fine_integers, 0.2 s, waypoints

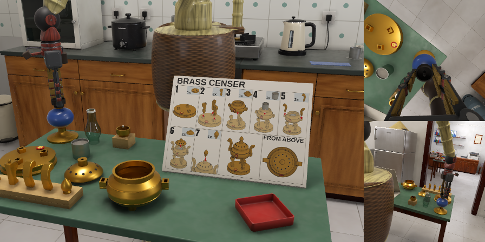R 427 -470 152, 0 1 -100, -89 -46 0, 46. Camera 1680 58 551, -93 -6 -35, -7 100 0
42668,-46977,15160,-26762,16358,104,4583

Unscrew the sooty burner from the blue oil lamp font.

42645,-47049,15105,-26689,16473,126,5800
